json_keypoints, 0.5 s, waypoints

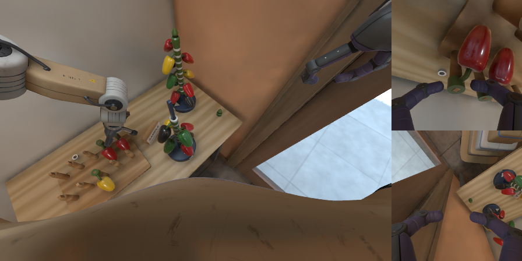R 287 -281 1218, 15 1 -99, -4 100 0, 39, tips 0 -28 130, 0 27 131. L 369 346 863, 12 47 -87, -97 24 0, 40, tips 0 29 130, 0 -27 130. Base. Camera 80 -4 1436, 45 -3 -89, -6 -100 0
{"right": {"points": [268.2, -281.6, 1336.6, 287.7, -310.5, 1218.0, 285.6, -251.3, 1218.0], "thumb": [0.0, -28.4, 129.9], "index": [0.0, 27.4, 130.8]}, "left": {"points": [354.8, 289.9, 967.6, 340.0, 353.6, 862.7, 397.9, 339.0, 862.7], "thumb": [0.0, 28.8, 130.4], "index": [0.0, -27.5, 130.3]}, "base": [0.0, 0.0, 0.000]}

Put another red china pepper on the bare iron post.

{"right": {"points": [268.4, -281.4, 1336.6, 287.9, -310.4, 1218.0, 285.7, -251.0, 1218.0], "thumb": [0.0, -28.1, 130.4], "index": [0.0, 28.1, 130.7]}, "left": {"points": [354.7, 289.8, 967.8, 347.1, 351.8, 862.9, 390.8, 340.8, 862.9], "thumb": [0.0, 18.9, 130.1], "index": [0.0, -22.3, 130.4]}}
